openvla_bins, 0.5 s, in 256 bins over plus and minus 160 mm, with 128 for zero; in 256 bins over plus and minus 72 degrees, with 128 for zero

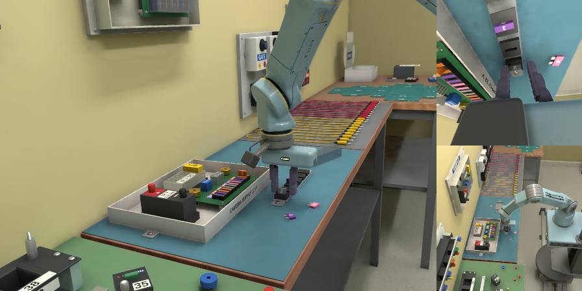R 124 85 847, 6 96 27, 88 8 -47, 28. Base. Camera 342, -6 -96 -27

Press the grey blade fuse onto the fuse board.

128 128 128 128 128 128 0 128 128 128
